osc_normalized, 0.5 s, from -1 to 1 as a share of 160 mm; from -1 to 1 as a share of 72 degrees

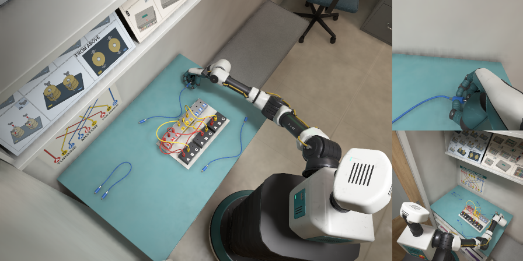R 551 -595 18, 35 43 -83, 77 -64 0, 2, tips 18 34 107, 19 57 108, 6 45 63, -10 43 56, -22 42 51. Base. Camera 448 212 1272, 1 -41 -91, -99 -15 5

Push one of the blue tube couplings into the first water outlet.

[0.000, -0.001, -0.086, 0.000, 0.000, 0.000, 1.00, -0.003, -0.016, 0.007, -0.001, 0.015, 0.011, 0.000, -0.005, 0.010, -0.001, -0.007, 0.009, 0.004, -0.006, 0.010, 0.000, 0.000, 0.000]
